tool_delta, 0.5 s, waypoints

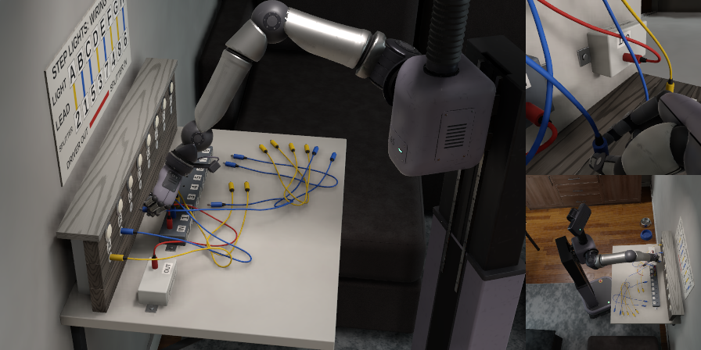R -232 1113 1481, -59 76 27, -12 25 -96, 2, tips 11 28 104, 14 49 106, 6 37 55, -8 35 49. Base. Camera 1213, 1 57 82, 100 -2 0

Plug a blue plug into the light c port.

R485498505500500500498t501506498i501494498m500500500r500500500 B500500500
